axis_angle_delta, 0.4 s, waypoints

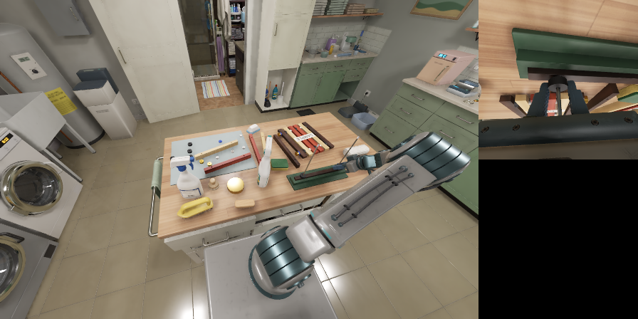R 401 -515 64, 57 17 -80, -27 96 1, 28. Base. Head -14 48. Camera 0 130 725, 65 -16 -74, -24 -97 0

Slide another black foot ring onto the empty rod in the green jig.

position: 0.0 0.0 -0.5; gripper: 1.9
